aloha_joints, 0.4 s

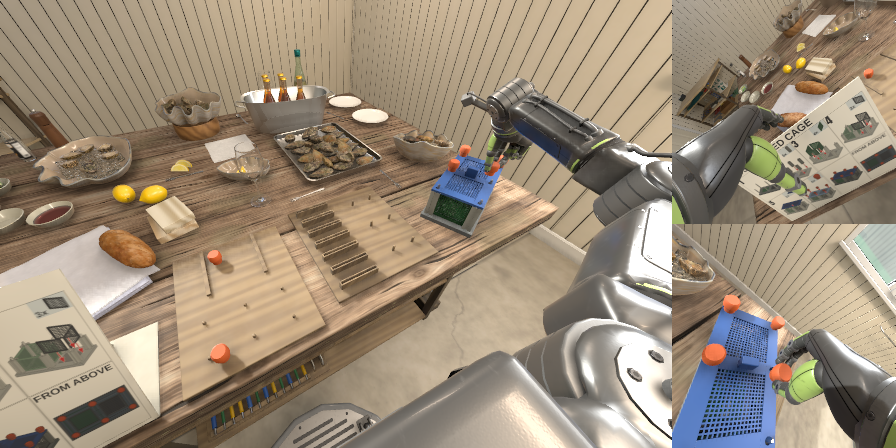R joints 92 76 -85 68 50 -87 73, 452 -688 181, 0 -3 -100, 13 -99 3, 23, tips 13 26 124, 23 62 125, 5 65 125, -10 43 56, -22 42 51. L joints 112 93 -71 118 -87 93 -154, 353 412 324, 1 -1 -100, -100 0 -1, 96, tips 15 12 123, 21 -106 124, 4 -106 125, -13 -107 122, -28 -104 102. Torso joints 334. Base. Camera 94 -35 545, 64 -30 -71, -42 -91 0
[1.963, 1.618, -1.240, 2.061, -1.522, 1.624, -2.693, 1.00, 0.015, 0.012, 0.123, 0.021, -0.106, 0.124, 0.004, -0.106, 0.125, -0.013, -0.107, 0.122, -0.028, -0.104, 0.102, 1.612, 1.318, -1.481, 1.189, 0.878, -1.510, 1.281, 0.24, 0.013, 0.026, 0.124, 0.023, 0.062, 0.125, 0.005, 0.065, 0.125, -0.010, 0.043, 0.056, -0.022, 0.042, 0.051, 0.334, 0.000, 0.000, 0.000]

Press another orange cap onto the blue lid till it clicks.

[1.962, 1.619, -1.241, 2.062, -1.522, 1.623, -2.693, 1.00, 0.015, 0.012, 0.123, 0.021, -0.106, 0.124, 0.004, -0.106, 0.125, -0.013, -0.107, 0.122, -0.028, -0.104, 0.102, 1.599, 1.290, -1.503, 1.060, 0.876, -1.458, 1.273, 0.08, 0.018, 0.059, 0.112, 0.021, 0.045, 0.119, 0.005, 0.049, 0.118, -0.010, 0.043, 0.056, -0.022, 0.042, 0.052, 0.335, 0.000, 0.000, 0.000]
